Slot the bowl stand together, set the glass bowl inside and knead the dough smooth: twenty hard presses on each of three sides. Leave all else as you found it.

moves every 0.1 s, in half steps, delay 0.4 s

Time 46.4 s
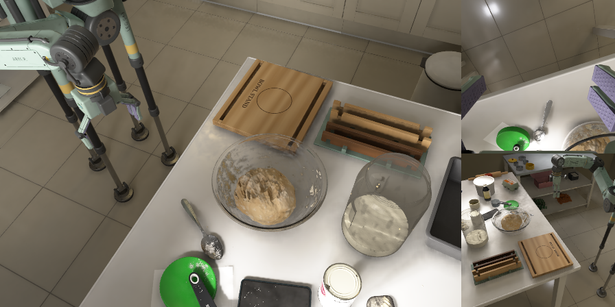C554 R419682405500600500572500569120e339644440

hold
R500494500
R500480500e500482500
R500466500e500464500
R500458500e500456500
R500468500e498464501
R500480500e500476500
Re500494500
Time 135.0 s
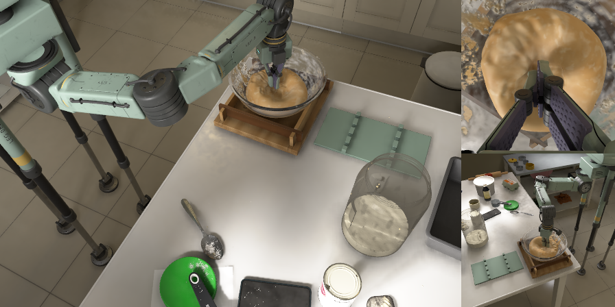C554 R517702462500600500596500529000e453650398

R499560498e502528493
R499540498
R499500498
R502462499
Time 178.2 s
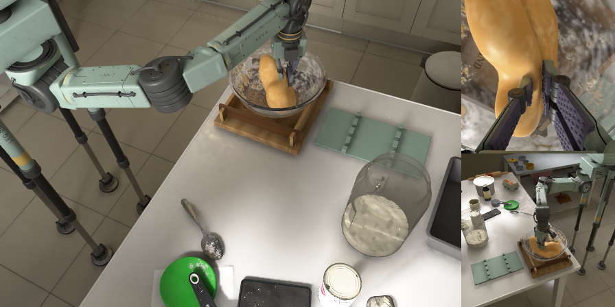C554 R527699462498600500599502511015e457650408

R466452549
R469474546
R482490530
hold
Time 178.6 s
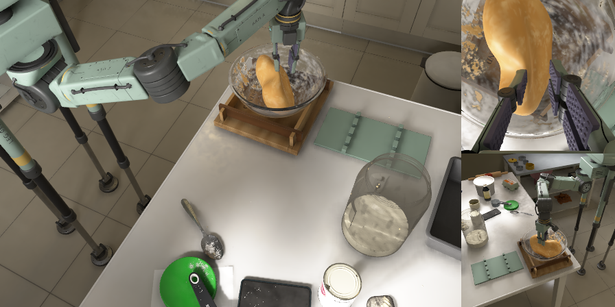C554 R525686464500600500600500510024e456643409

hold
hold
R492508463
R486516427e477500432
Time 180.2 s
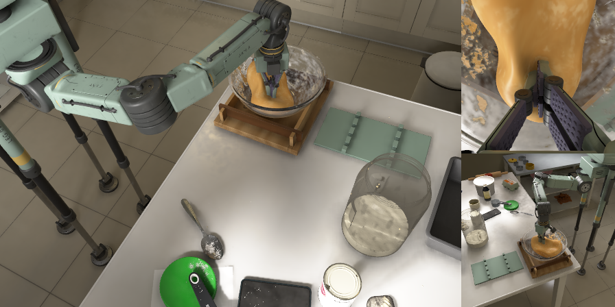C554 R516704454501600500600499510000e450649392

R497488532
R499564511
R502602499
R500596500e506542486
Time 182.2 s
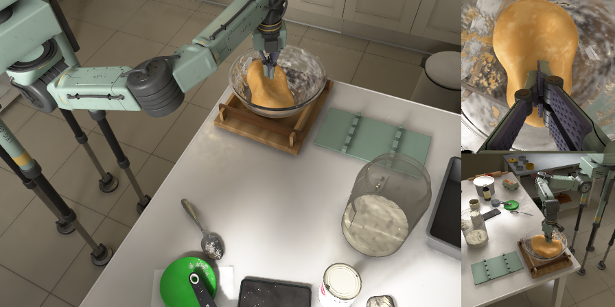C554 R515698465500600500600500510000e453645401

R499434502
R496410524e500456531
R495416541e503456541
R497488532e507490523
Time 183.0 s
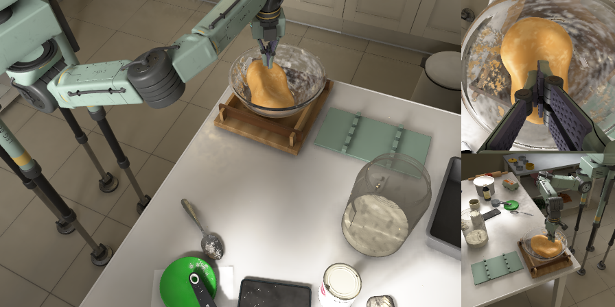C554 R514689471500600500600500510000e454642405

R498528501
R498482499
R498438501
R507414502e496460522
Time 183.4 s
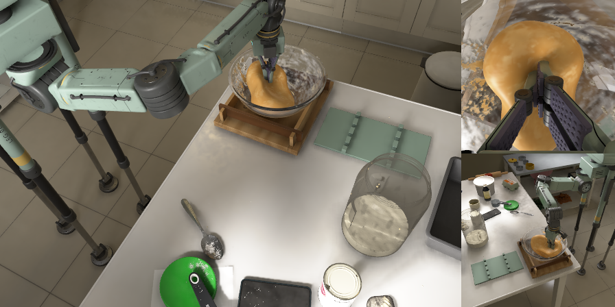C554 R515705471501600500600499510000e455649403

R516424504e497462528
R511492503e504494513
R506566500e509530493
R502600499e508544485
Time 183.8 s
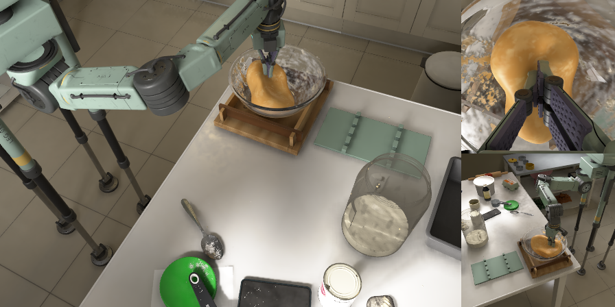C554 R515697471500600500600500510000e455647404

R500594500e506542486
R498558501
R498526499
R498482501
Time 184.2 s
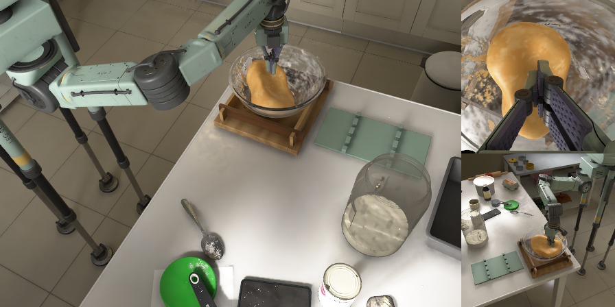C554 R517700472500600500600500510000e456646406

R499436498
R509412481e493460510
R517420466e488462503
R515490473e496494495
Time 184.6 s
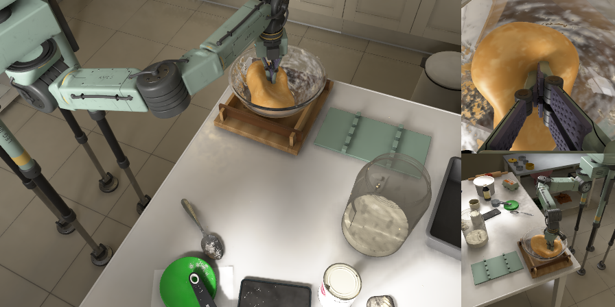C554 R517706472501600501600499510000e456650404

R506564490e504528486
R499602498e508546483
R500594500e507542488
R500558500
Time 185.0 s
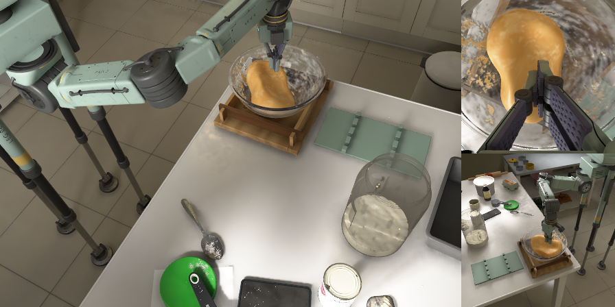C554 R520691467500600500600499510000e455644406

R498522501
R500478500
R501432496
R502412477e488456501
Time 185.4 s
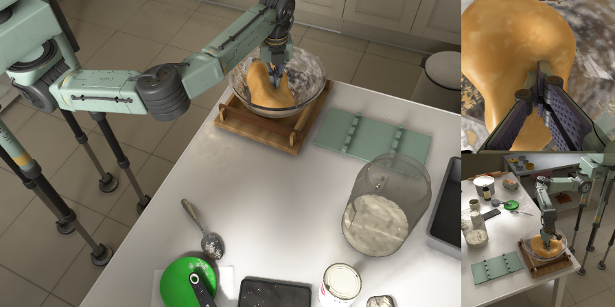C554 R520708467501600500600499510000e456651403

R503422460
R505490465
R503562487
R502598499e506542486
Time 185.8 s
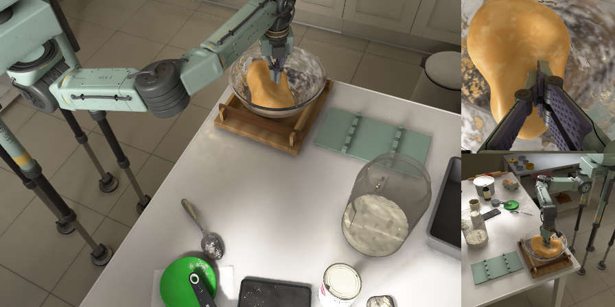C554 R520699466500600500600500510000e455649404

R500592500e505538488
R498556501
R498526501
hold
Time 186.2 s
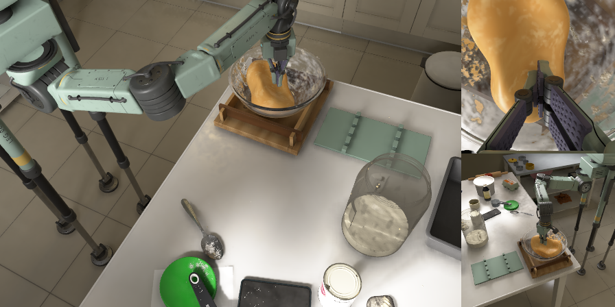C554 R521701461500600500600500510000e454648400

hold
R498474499
R498428494
R495410476e484454496
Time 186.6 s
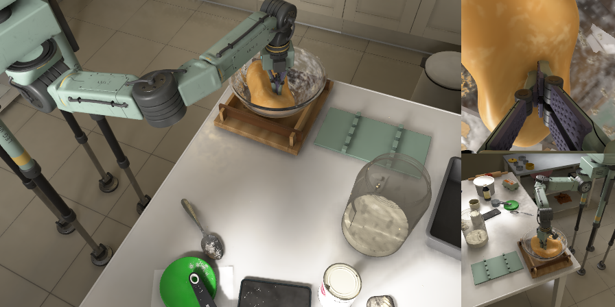C554 R521708461501600500600499510000e454652399

R491424461
R495494468
R499566488
R500602500e506544486
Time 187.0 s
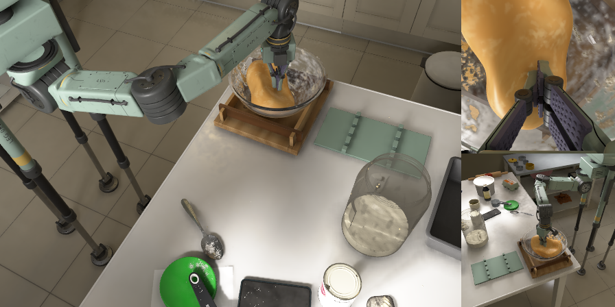C554 R521699460500600500600500510000e454649400

R501594502e506540490
R499560498e505526495
R499532496
R499486496
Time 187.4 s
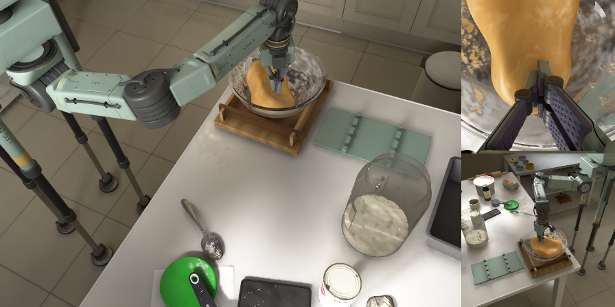C554 R520702455500600500600500510000e451648396

R495440495
R478420490e483458492
R465426485e473456478
R473490491
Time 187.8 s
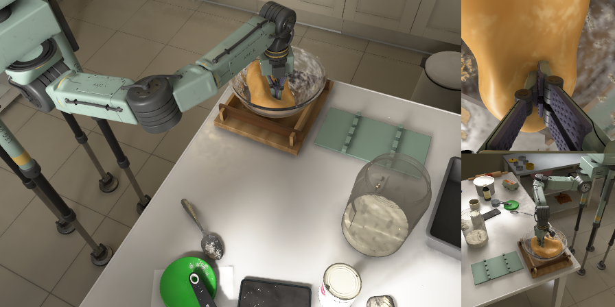C554 R520707455501600500599499510000e452651395

R491562496
R500598500
R500594500e506540490
R499574498
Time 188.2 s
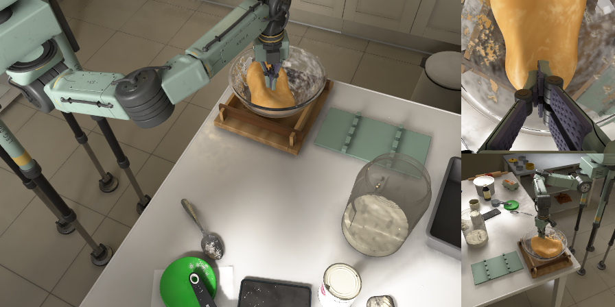C554 R515693452501600500600499510000e449644393

R499546496
R498498494
R495452497
R487432514e495464512
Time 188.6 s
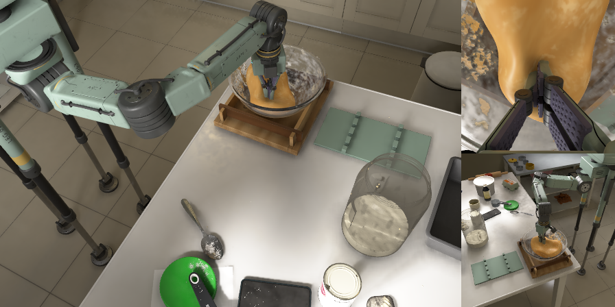C554 R515707453502600500599498510000e449650390

R478436531
R483490528
R495560512
R502598499e507540490
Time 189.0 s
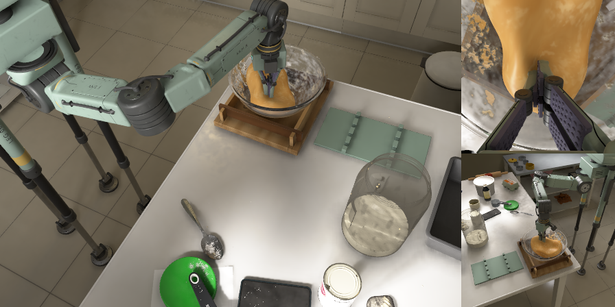C554 R514700453500600500600500510000e449648391

R501596498
R499574498
R499550496
R499502496
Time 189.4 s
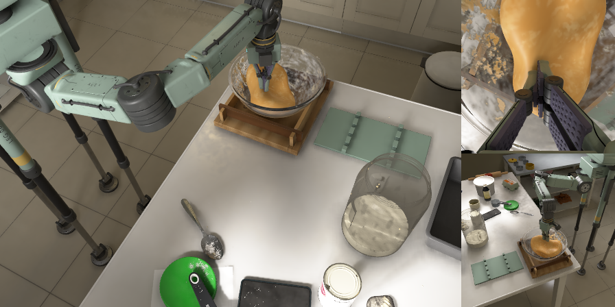C554 R511702458500600500600500510000e449647392

R496458499
R494438523e503464524
R494438543e508462537
R495494535e510492522
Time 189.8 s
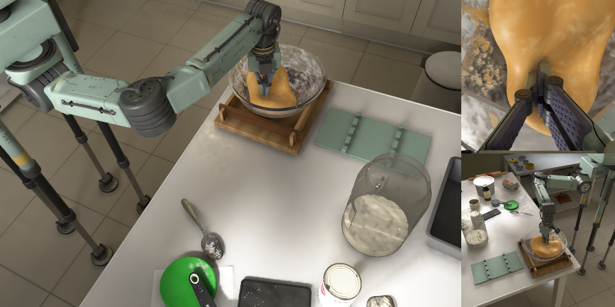C554 R512706458501600501600498510000e450650391

R499560511e511526501
R501594498e507542488
R499592498e507542490
R499574498
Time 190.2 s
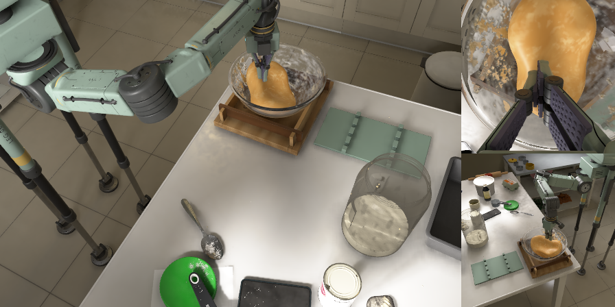C554 R510694464500600500599500510000e450644396

R499548498
R499502496
R498458501
R502438522e504468528
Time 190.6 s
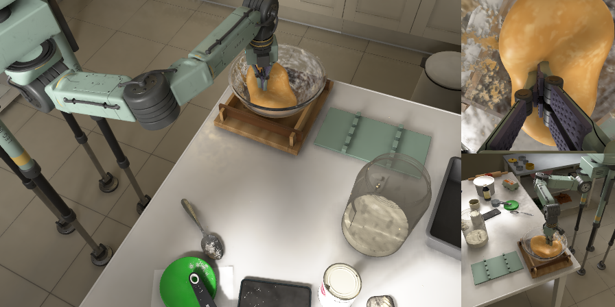C554 R510706464502600500600498510000e452649395

R507438540e510466543
R505490534e513492530
R503560510e511526501
R501592498e506542486
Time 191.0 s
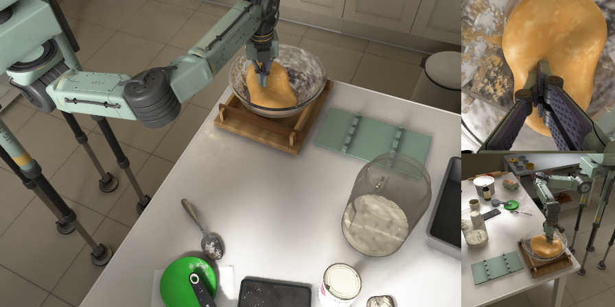C554 R510700464500600500600500510000e451648396

R499588498e507542490
R498568501e504530493
R496552499
hold
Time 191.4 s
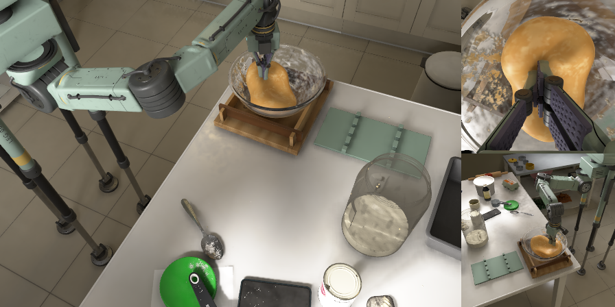C554 R512702470500600500600500510000e453646401

hold
R496496499
R498452499
R509434495e499468517
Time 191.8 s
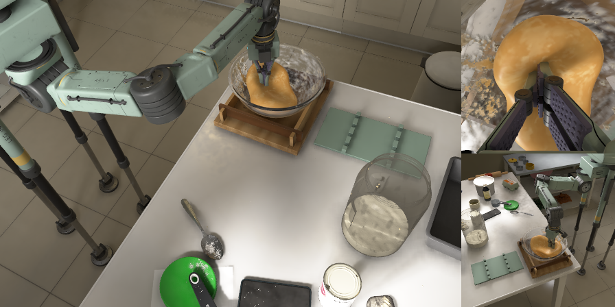C554 R512707470502600501600498509000e454650400

R521438492e499470519
R517494495e505498509
R508560498e507526496
R502592499e507540490
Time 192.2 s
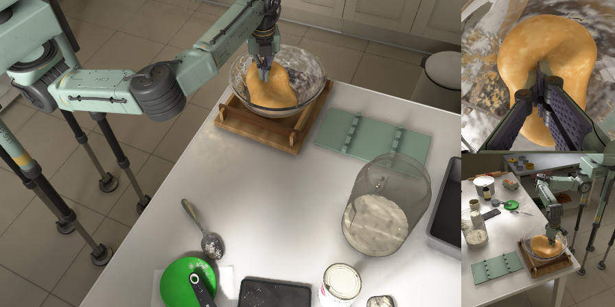C554 R512700470500600500600500510000e454648400

R500586500e507542490
R498556501e504526493
R498536499
R498492499
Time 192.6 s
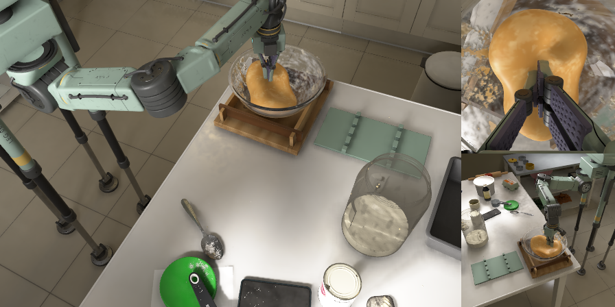C554 R515703469500600500600500510000e454647402

R496448495
R499432475e486466494
R502434456
R503494466
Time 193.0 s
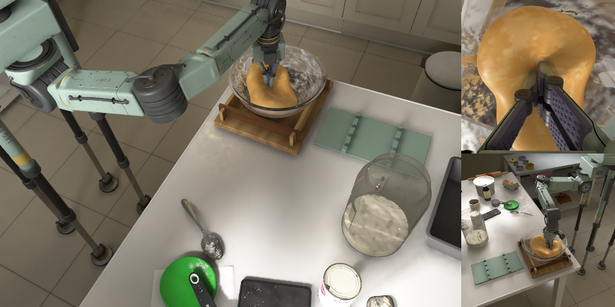C554 R515707469501600500600499510000e455651401

R503556487
R500588500e507538490
R500582500e506534492
R498556501e505524496
